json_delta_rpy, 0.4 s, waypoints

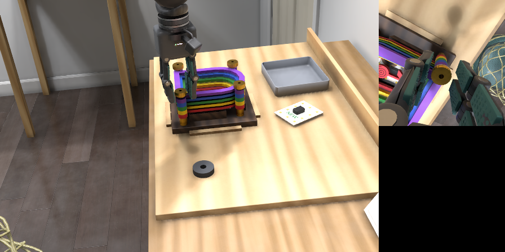R 629 -233 122, -1 0 -100, -99 17 1, 36. Camera 277 -1131 640, 32 78 -54, 90 -42 -8

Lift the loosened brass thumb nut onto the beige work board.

{"arm": {"position": {"x": 0.7, "y": 0.3, "z": 0.1}, "rotation": {"roll": -0.5, "pitch": -0.4, "yaw": -8.3}, "grip": 0.11}}
